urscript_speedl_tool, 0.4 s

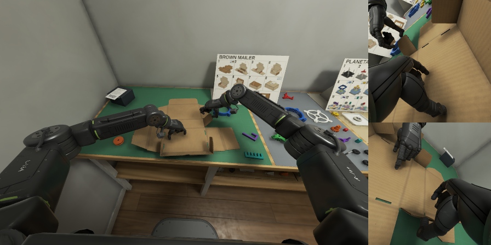R 129 466 485, -12 99 5, -95 -13 30, 26, tips 13 12 90, 13 66 92, 5 37 63, -8 34 56, -18 33 50. L -35 514 385, 0 100 1, -92 0 -39, 49, tips 12 3 104, 12 -81 105, 5 -37 62, -9 -33 56, -18 -32 50. Base. Head 2 47. Camera 527, 0 73 68, 100 0 0

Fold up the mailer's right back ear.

speedl(in_tool([0.042, 0.108, 0.069, 0.22, 0.01, -0.01]), a=5) # right
rq_move(182) # right
set_thumb([0.000, 0.003, -0.001]) # right
set_index([0.000, 0.000, 0.000]) # right
set_middle([0.000, 0.000, 0.000]) # right
set_ring([0.000, 0.000, 0.000]) # right
set_little([0.000, 0.000, 0.000]) # right
speedl(in_tool([-0.001, 0.001, 0.001, 0.00, 0.00, 0.00]), a=5) # left
rq_move(149) # left
set_thumb([0.000, 0.000, 0.000]) # left
set_index([0.000, 0.000, 0.000]) # left
set_middle([0.000, 0.000, 0.000]) # left
set_ring([0.000, 0.000, 0.000]) # left
set_little([0.000, 0.000, 0.000]) # left
set_base([0.000, 0.000, 0.000])
set_head([0.00, 0.00])
